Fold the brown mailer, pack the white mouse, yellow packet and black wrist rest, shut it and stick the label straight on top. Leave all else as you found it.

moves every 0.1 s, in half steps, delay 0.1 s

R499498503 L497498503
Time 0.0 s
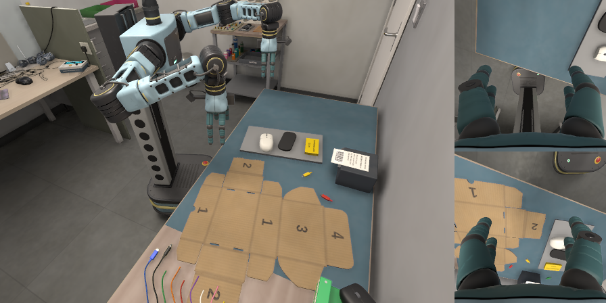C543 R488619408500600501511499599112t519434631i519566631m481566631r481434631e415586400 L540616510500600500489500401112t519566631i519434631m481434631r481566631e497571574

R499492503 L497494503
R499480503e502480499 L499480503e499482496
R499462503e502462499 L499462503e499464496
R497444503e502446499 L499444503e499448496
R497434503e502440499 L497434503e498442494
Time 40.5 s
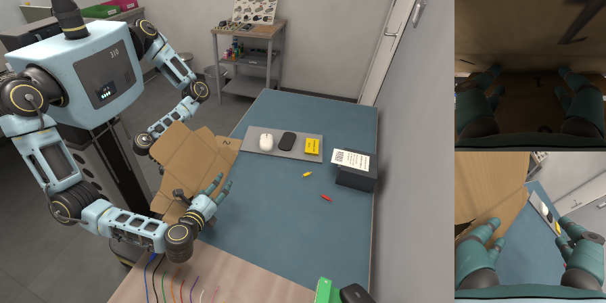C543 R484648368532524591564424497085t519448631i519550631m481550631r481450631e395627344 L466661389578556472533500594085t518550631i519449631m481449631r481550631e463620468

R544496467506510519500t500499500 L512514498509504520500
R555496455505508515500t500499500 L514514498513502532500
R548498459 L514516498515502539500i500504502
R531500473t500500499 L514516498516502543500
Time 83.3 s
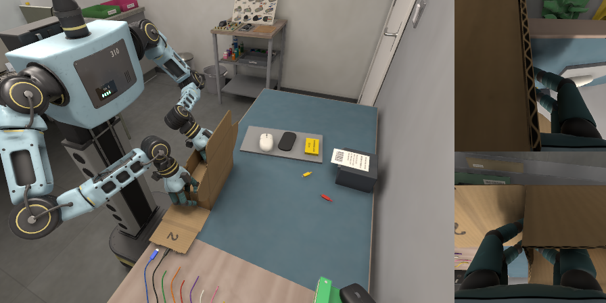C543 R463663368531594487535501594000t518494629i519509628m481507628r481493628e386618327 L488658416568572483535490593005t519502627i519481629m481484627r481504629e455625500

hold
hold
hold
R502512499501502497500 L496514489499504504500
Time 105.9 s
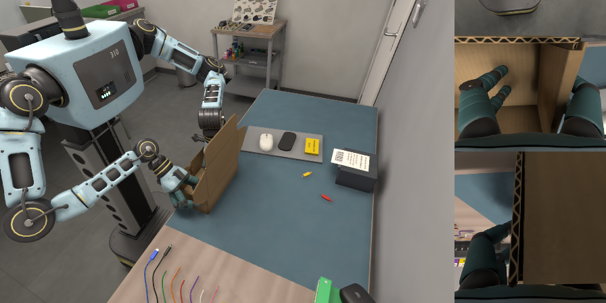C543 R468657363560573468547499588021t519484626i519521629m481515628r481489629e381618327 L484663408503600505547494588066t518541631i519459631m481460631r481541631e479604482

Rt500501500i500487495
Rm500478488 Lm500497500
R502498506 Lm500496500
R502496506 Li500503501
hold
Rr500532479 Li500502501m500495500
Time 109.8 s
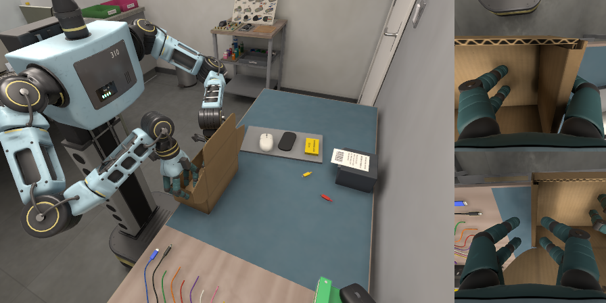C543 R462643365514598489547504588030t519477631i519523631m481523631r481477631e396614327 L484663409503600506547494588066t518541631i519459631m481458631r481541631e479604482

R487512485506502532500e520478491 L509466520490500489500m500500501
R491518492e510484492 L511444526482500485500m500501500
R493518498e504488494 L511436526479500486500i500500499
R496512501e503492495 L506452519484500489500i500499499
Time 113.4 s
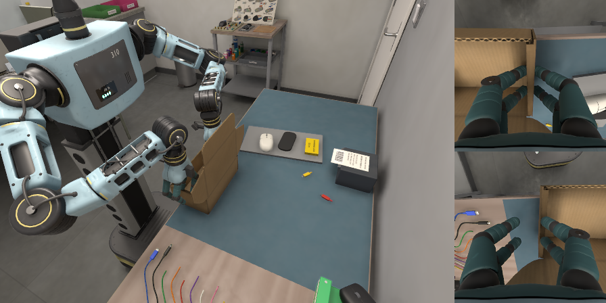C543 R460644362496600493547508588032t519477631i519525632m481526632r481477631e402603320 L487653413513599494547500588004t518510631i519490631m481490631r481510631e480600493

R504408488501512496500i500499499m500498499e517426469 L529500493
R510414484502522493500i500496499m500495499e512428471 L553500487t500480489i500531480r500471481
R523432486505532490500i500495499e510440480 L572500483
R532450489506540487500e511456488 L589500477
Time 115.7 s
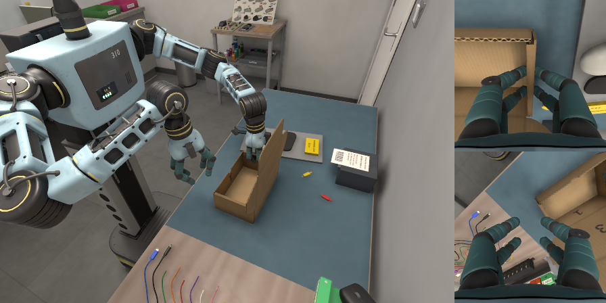C543 R475618358514599498587489548030t519477631i519523631m481524631r481477631e409586316 L522653404512599494547500588003t518510630i519491631m481490630r481510630e483595477

R525476498503528491500 Lt500495498i500509496m500509496r500492496
R535466499506540485500 L498496501t500501500i500499500m500499500r500501500
R539464498506542485500 L499490503t500503500i500497500m500497500r500503500
R539464498507544483500 L499470503t500504500i500495500m500495500r500504500
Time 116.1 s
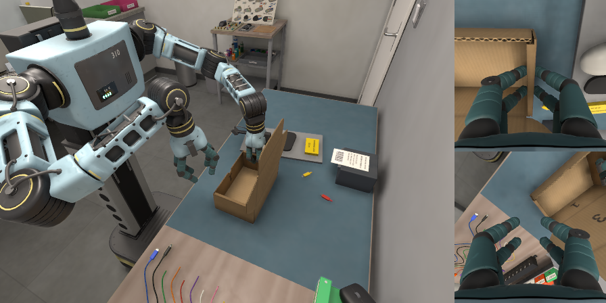C543 R478615358518598498592484536030t519477631i519523631m481524631r481477631e410586316 L522653404512599494547500588005t518511631i519490631m481489631r481511631e483595477

R539464498507544483500 L499446503t500517500i500482500m500482500r500517500
R539464498507544483500 L498426501t500527500i500470499m500471499r500528500
R539464498505544484500 L494422508501498502500t500536500i500464500m500464500r500536500
R539464498505544484500 L484442541501494504500t500538500i500461500m500461500r500539500
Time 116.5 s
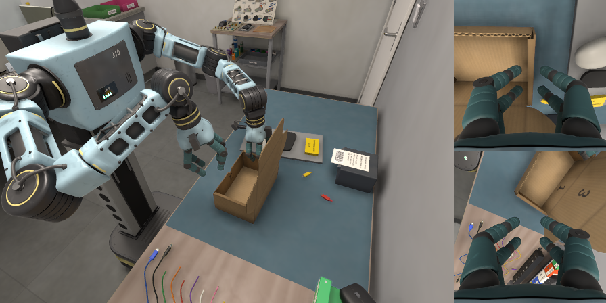C543 R485609357526597496596475511030t519477631i519523631m481524631r481477631e413584318 L522646404513599493547500588036t518527631i519474632m481475631r481525631e485593478

R539464498505544484500 L471468579502490506500t500535495i500461494m500460494r500537495e502492575
R540464500505542484500 L460490608502488506500t500525494i500472493r500529493e494498605
R538464500506540485500 L458498621502486508500t500514494
R525476500504528488500 L462502626503486510500
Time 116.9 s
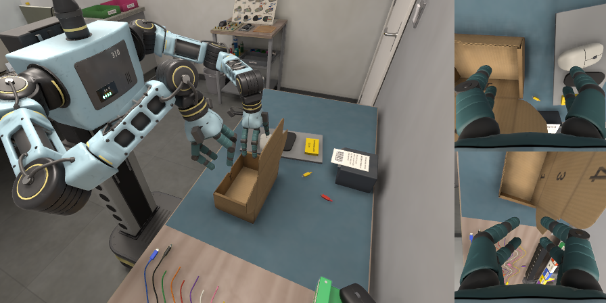C543 R493603356533594492593467486030t519477631i519523631m481524631r481477631e418583321 L518639413511599494543500590112t518570628i519431629m481430629r481568629e485591488

R513486500502516493500 L470506628505486509500
L486510629505484509500
L502514628505484509500
L522518625506484511500
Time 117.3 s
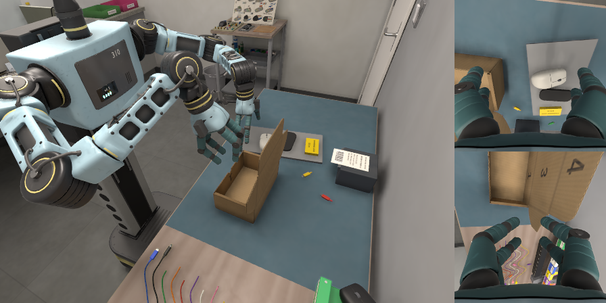C543 R496600356536593490589463474030t519477631i519523631m481524631r481477631e420582322 L513639434508600496535501594112t518576625i519425626m481424626r481576625e481590507

L538520622503486510500
L549522618503486510500
L553522609504486507500
R497500499 L538514576
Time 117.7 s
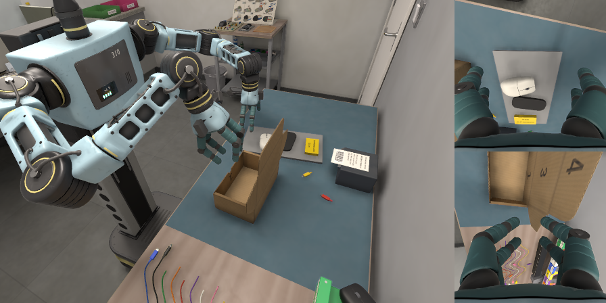C543 R496600356536593489589463474030t519477631i519523631m481524631r481477631e420582322 L519643455502600498527501596112t518576625i519424625m481424625r481576625e475587519

L519506540
hold
hold
hold
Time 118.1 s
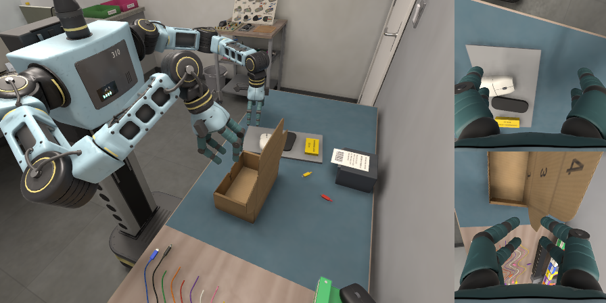C543 R496600356536593489589463474030t519477631i519523631m481524631r481477631e420582322 L524645465500600500523500597112t518576625i519424625m481424625r481576625e473586522

L498500501500500500500
hold
hold
L497498499
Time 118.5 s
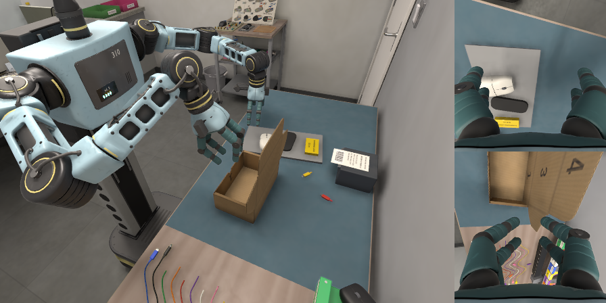C543 R496600356536593489589463474030t519477631i519523631m481524631r481477631e420582322 L524645465500600500523500597112t518576625i519424625m481424625r481576625e473586522

hold
R497498499 L497496497
L497496497
hold
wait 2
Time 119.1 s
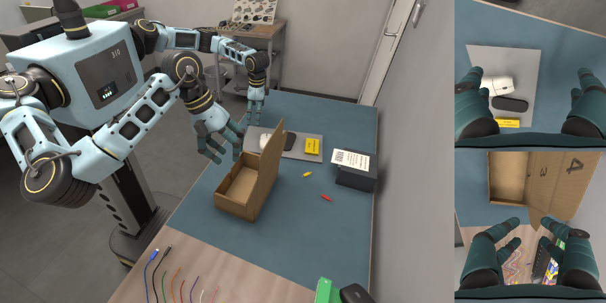C543 R496600356536593489589463474030t519477631i519523631m481524631r481477631e420582322 L524644464500600500523500597112t518576625i519424625m481424625r481576625e473586522

B503503496
B513510483
B527518467
B537525455
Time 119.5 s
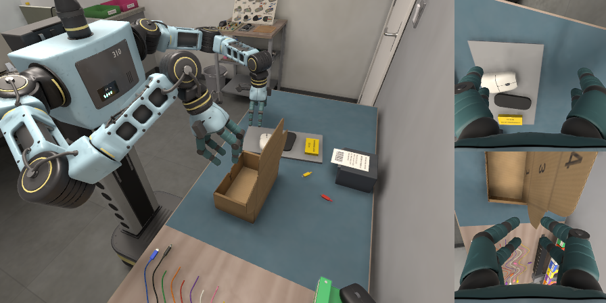C543 R496599354536592488588462471030t519477631i519523631m481524631r481477631e420582322 L528643461501600500526500597112t518576625i519424625m481424625r481576625e478586521

L508506499 B541528451
B539527453
B531521463
B517512479
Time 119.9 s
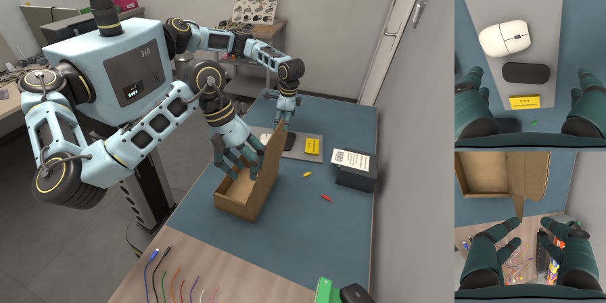C543 R507601342533593483583463459030t519477631i519523631m481524631r481477631e424582322 L552645443499600500539500592112t518576625i519424625m481424625r481576625e509586510

R483494499
hold
hold
hold
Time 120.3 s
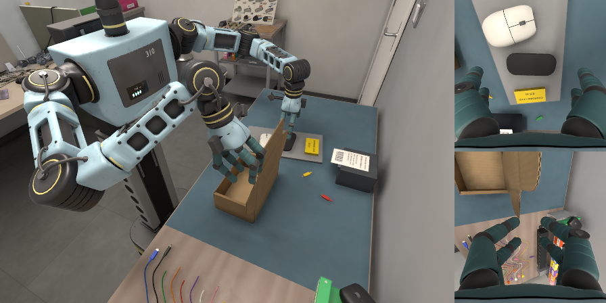C543 R505600340534593482582462457030t519477631i519523631m481524631r481477631e424582321 L553644440500600500541500591112t518576625i519424625m481424625r481576625e516586507

hold
hold
hold
hold
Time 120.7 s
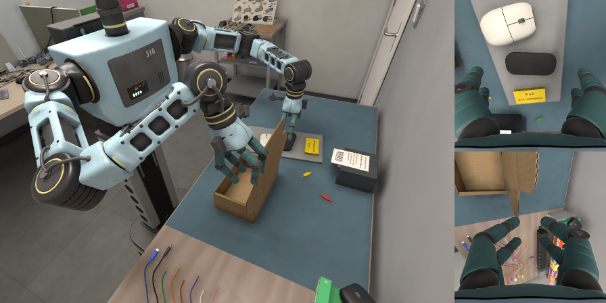C543 R507600340533593483582463457030t519477631i519523631m481524631r481477631e425582321 L554645440500600500541500591112t518576625i519424625m481424625r481576625e516586507

hold
hold
hold
L500528500500502500500
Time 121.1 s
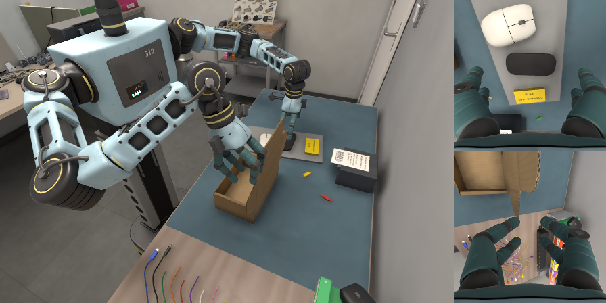C543 R506600340533593483582463457030t519477631i519523631m481524631r481477631e425582321 L554644440500600500541500591112t518576625i519424625m481424625r481576625e516586507

L500558500
L501578502500504500500
L503580501
L501566502
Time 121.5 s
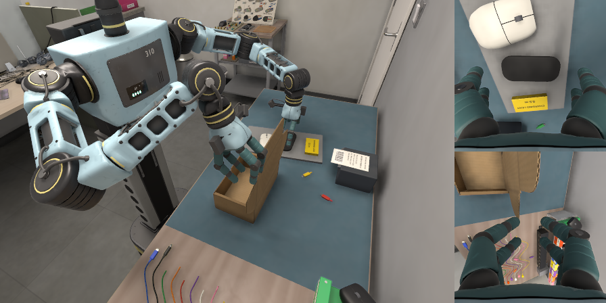C543 R506600340533593483582463457030t519477631i519523631m481524631r481477631e425582321 L555654440499600500543500590112t518576625i519424625m481424625r481576625e516589506

L498550501
L498528501
hold
hold
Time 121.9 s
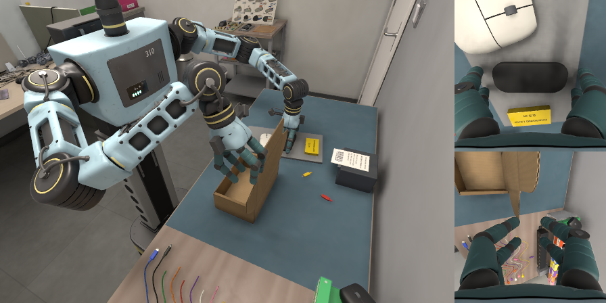C543 R507600340533593483582463457030t519477631i519523631m481524631r481477631e425582321 L555662440500600500543500590112t518576625i519424625m481424625r481576625e515592505

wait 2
Lt500495503i500505503m500507504r500494504
hold
Li500505503r500494504
Lt500496503i500504503m500505503r500493504
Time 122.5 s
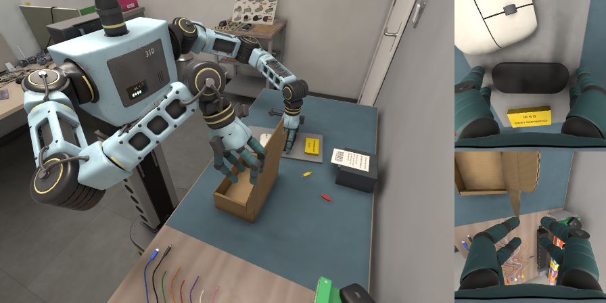C543 R507600340533593483582463457030t519477631i519523631m481524631r481477631e425582321 L555662440500600500543500590112t518573627i519427627m481428628r481573628e515592505

Lt500496502i500504502m500505502r500493502
Lt500496503i500505503m500505502r500492502
Lt500495502i500506502m500505501
Lt500495501i500505501m500506500r500495500
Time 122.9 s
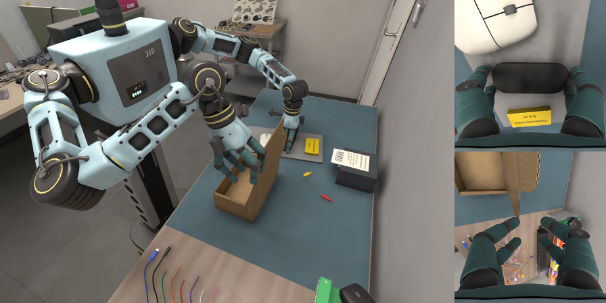C543 R507600340533593483582463457030t519477631i519523631m481524631r481477631e425582321 L555662440500600500543500590112t518568630i519432630m481434631r481565631e515592505

Lt500494500i500505500m500505500r500498500
Lt500499501i500502501m500502501
Lt500496502i500508503m500507503r500492503
Lt500492503i500514505m500513504r500486504
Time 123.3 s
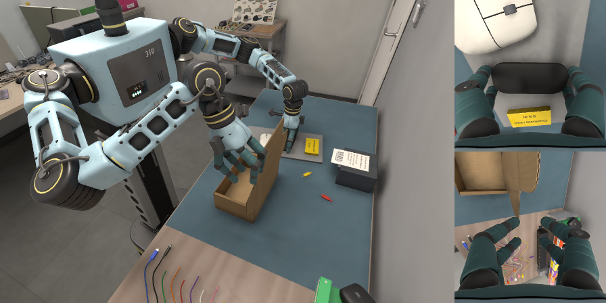C543 R507600340533593483582463457030t519477631i519523631m481524631r481477631e425582321 L555662440500600500543500590112t518564631i519435630m481436630r481563631e515592505

Lt500490503i500516505m500516504r500484504
hold
L498488501
L498470501
L487446492
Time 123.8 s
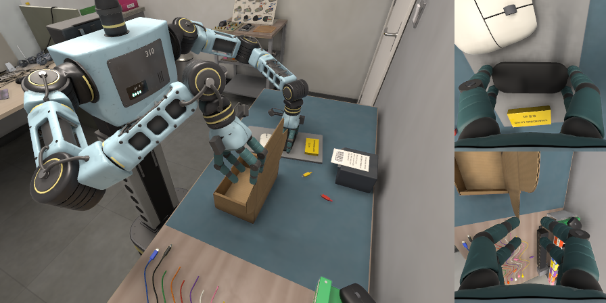C543 R507600340533593483582463457030t519477631i519523631m481524631r481477631e425582321 L555662440500600500543500590111t519563632i519436632m481438632r481562632e515592505

L470424478
L446420459
L423430439500502500500
L407446421
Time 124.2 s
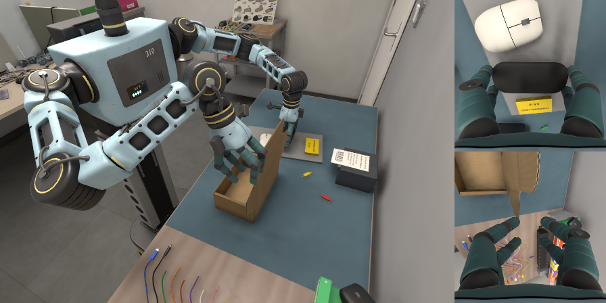C543 R507600340533593483582463457030t519477631i519523631m481524631r481477631e425582321 L551651437500600500543500590111t519563632i519436632m481438632r481562632e516589506

L400458408
L402468400500502500500e519516424
L406476392e517520410
L413484388500504500500e514518396
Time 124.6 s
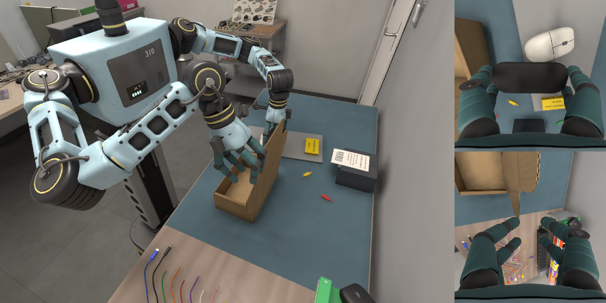C543 R507600340533593483582463457030t519477631i519523631m481524631r481477631e425582321 L536644423500600500544500590111t519563632i519436632m481438632r481562632e518591498

L419490381
L423494380
L426496377498502501500
L427498379498502501500
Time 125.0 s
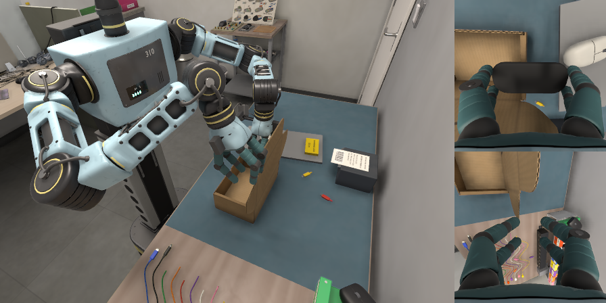C543 R506600340533593483582463457030t519477631i519523631m481524631r481477631e425582321 L522642404500600501545499589111t519563632i519436632m481438632r481562632e520594480

L427498379
L438498400498502501500
L460498437
hold
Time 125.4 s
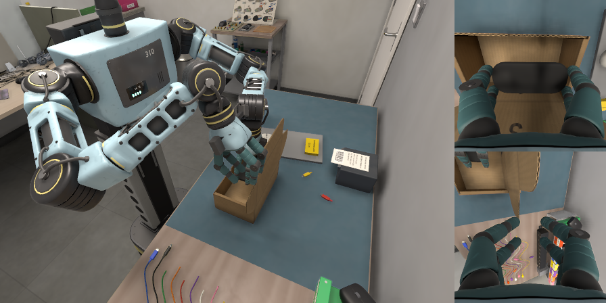C543 R506600339533593483582463457030t519477631i519523631m481524631r481477631e425582321 L511642384500600501546499589111t519563632i519436632m481438632r481562632e516596459

hold
hold
hold
hold
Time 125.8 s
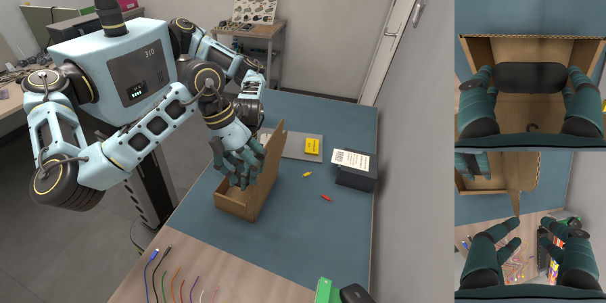C543 R506600340533593483582463457030t519477631i519523631m481524631r481477631e425582321 L509642380500600500546500589111t519563632i519436632m481438632r481562632e515596456

hold
L501500504
hold
hold
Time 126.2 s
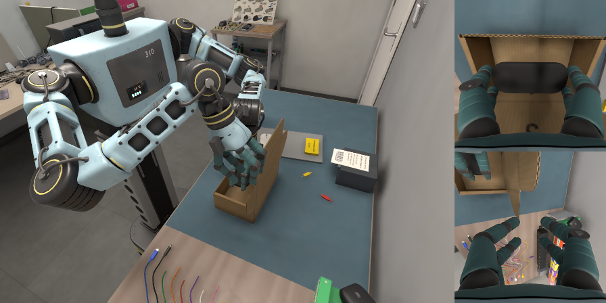C543 R506600339533593483582463457030t519477631i519523631m481524631r481477631e425582321 L509642380500600500546500589111t519563632i519436632m481438632r481562632e515596456

hold
hold
L503536501
L506574498
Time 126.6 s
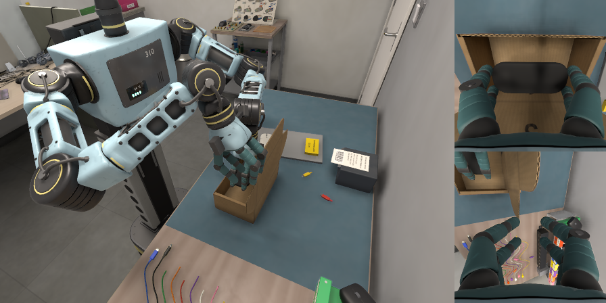C543 R506600339533593483582463457030t519477631i519523631m481524631r481477631e425582321 L509642380500600500546500589111t519563632i519436632m481438632r481562632e515596456

L508598498
L508598498
L506582498i501514503m501515503r501484503
L503564501
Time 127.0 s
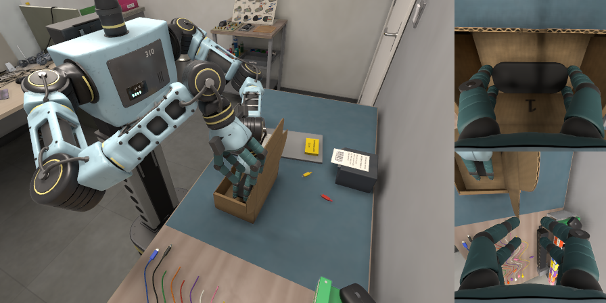C543 R506600339533593483582463457030t519477631i519523631m481524631r481477631e425582321 L511657380499600500546500589111t519563632i519436632m481438632r481562632e513600456

L499536503
L499518503
hold
hold
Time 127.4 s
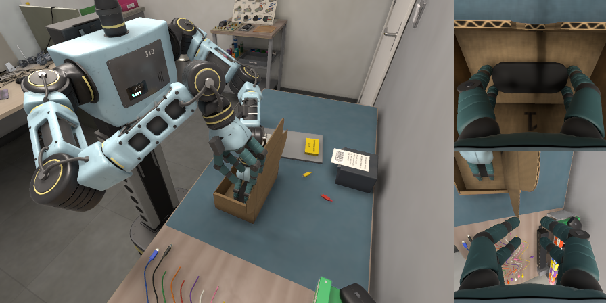C543 R506600340533593483582463457030t519477631i519523631m481524631r481477631e425582321 L511664380500600500546500589111t519563632i519436631m481438631r481561632e511603456

hold
Lt499496501i500507502m500507502r500492502
Lt500499500i500500501m500501500r500500501
Lt500502500i500498500m500498500r500502500
Lt500504499i500496499m500496500r500504500
Lt500509495i500492495m500490496r500510495
Lt500508495r500511495
Lt500505497i500495497r500507496
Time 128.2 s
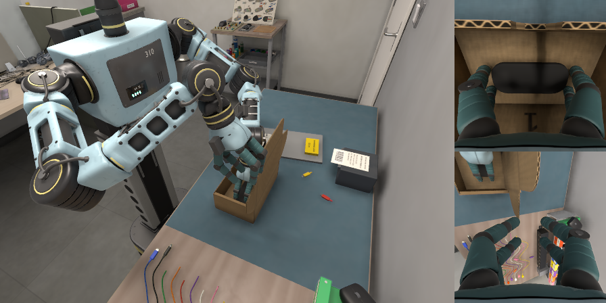C543 R506600339533593483582463457030t519477631i519523631m481524631r481477631e425582321 L511664379500600500546500589112t519568630i519432630m481433631r481566631e511603456

Li500498499
L499484503
L499460503
L497428503e516472499
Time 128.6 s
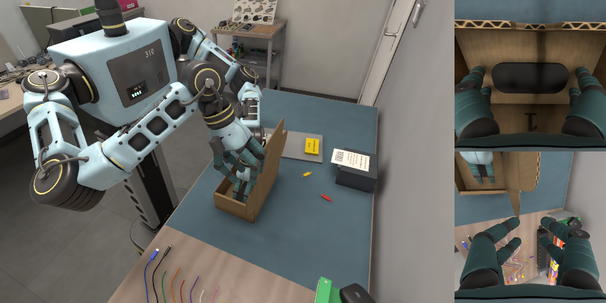C543 R506600340533593483582463457030t519477631i519523631m481524631r481477631e425582321 L511663380500600500546500589112t519573627i519427627m481427627r481573627e511603456

L491398505e521462499
L492390521
L501406548500498500500
L515434579500496500500
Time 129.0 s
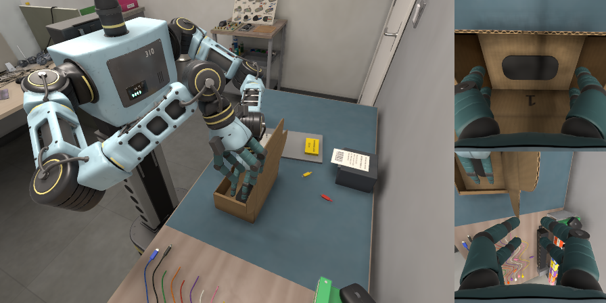C543 R506600339533593483582463457030t519477631i519523631m481524631r481477631e425582321 L510649380500600500546500589112t519573627i519427627m481427627r481573627e514598457

L527466607502494499500
L535486625503494501500
L537496633503492501500
L542498636503492501500
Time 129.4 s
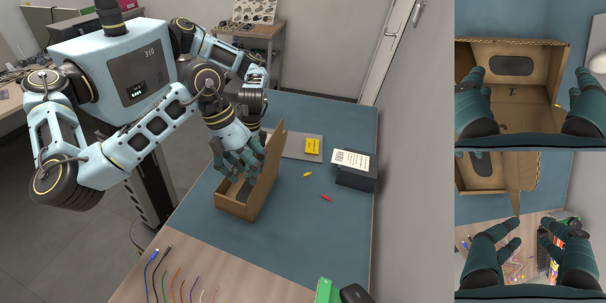C543 R506600340533593483582463457030t519477631i519523631m481524631r481477631e425582321 L514641395501600499544501590112t519573627i519427627m481427627r481573627e519596472

L548500632503492501500
L561502623503492501500
L579504607502492499500
L599506583502492499500
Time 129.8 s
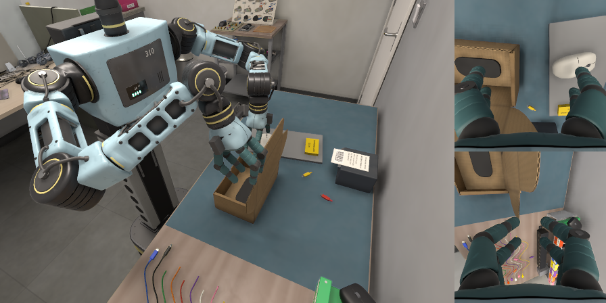C543 R506600340533593483582463457030t519477631i519523631m481524631r481477631e425582321 L520641414500600499541501591112t519573627i519427627m481427627r481573627e518594493

L616506559502492499500
L627506534500492500500
L634506517502492499500
L635508508501492497500e517492456
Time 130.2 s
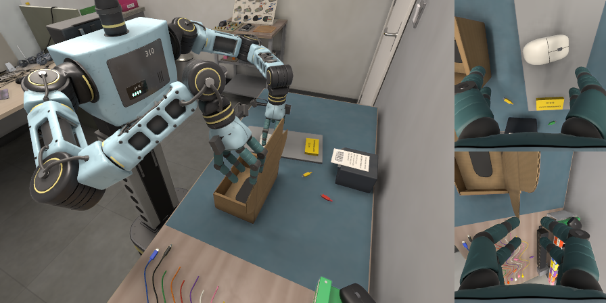C543 R506600340533593483582463457030t519477631i519523631m481524631r481477631e425582321 L540642428499600500536500593112t519573627i519427627m481427627r481573627e517590502

L636506504
L636506504499494496500
L635506502499494498500
L610506502499494498500
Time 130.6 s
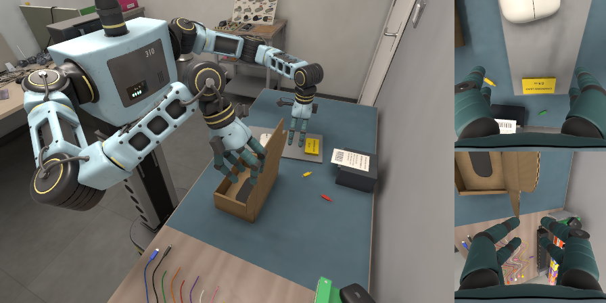C543 R507600340533593483582462457030t519477631i519523631m481524631r481477631e425582321 L563644430499600500532500595112t519573627i519427627m481427627r481573627e520589493

L568502501
L527500499501498496500
hold
hold
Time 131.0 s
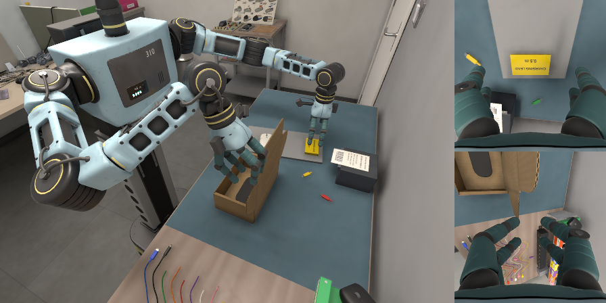C543 R507600340533593483582463457030t519477631i519523631m481524631r481477631e425582321 L577645430499600500530501595112t519573627i519427627m481427627r481573627e522587484

hold
hold
hold
hold
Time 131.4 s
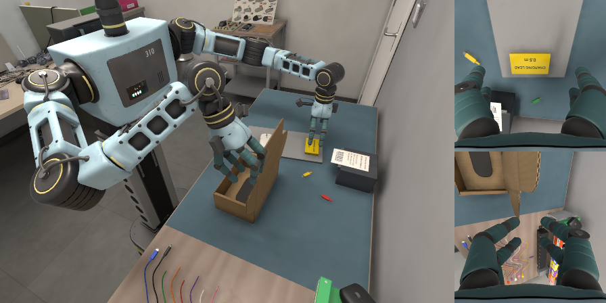C543 R506600340533593483582463457030t519477631i519523631m481524631r481477631e425582321 L577645430500600500530500596112t519573627i519427627m481427627r481573627e522588484

L496498499
hold
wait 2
L498528501t500489504i500511504m500511504r500489504
L496556501t500497501i500505502m500506502r500496502
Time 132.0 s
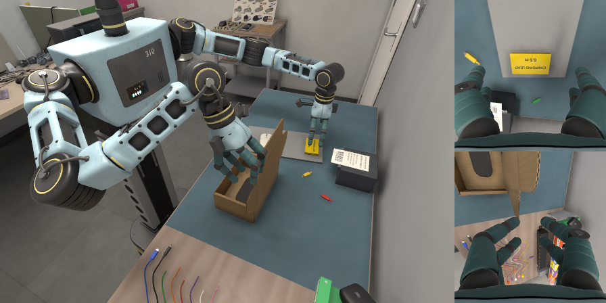C543 R507600340533593483582463457030t519477631i519523631m481524631r481477631e425582321 L577645430500600500530500596112t519573627i519427627m481427627r481573627e522588484

L496578501t500497502i500504502m500504502r500497502
L496578501t500495502i500506502m500506502r500493502
L496566501r500494502
L496548501
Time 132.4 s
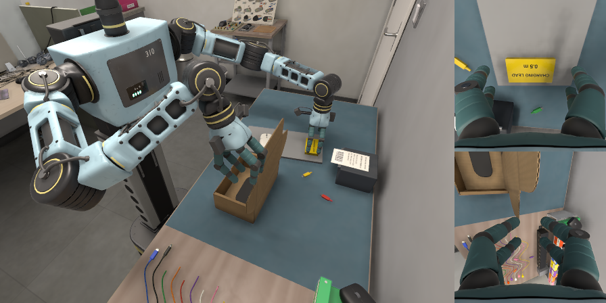C543 R507600340533593483582463457030t519477631i519523631m481524631r481477631e425582321 L577655430500600500530500596112t519567630i519433630m481433630r481568629e521591482

L496528501
Li500501500m500501500
hold
hold
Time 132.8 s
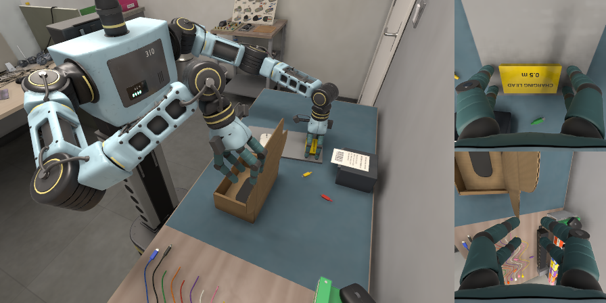C543 R507600340533593483582463457030t519477631i519523631m481524631r481477631e425582321 L577662430500600500530500596108t519562631i519438631m481438631r481563631e520594480

hold
Lt500495500i500505500m500505500r500495500
L498498501
Li500505500m500505500r500495500
Lt500496500i500505500m500505500r500495500
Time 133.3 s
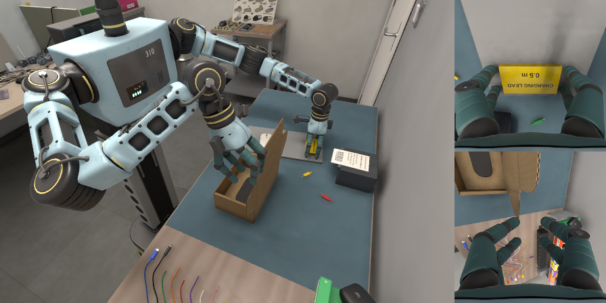C543 R507600340533593483582463457030t519477631i519523631m481524631r481477631e425582321 L577662430500600500530500596099t519558631i519442631m481442631r481559631e520594480

Lt500496500i500505500m500505500r500495500
Lt500496500i500505500m500505500r500495500
Lt500496500i500505500m500505500r500495500
Lt500496500i500505500m500505500r500495500
Lt500496500i500505500m500505500r500499500
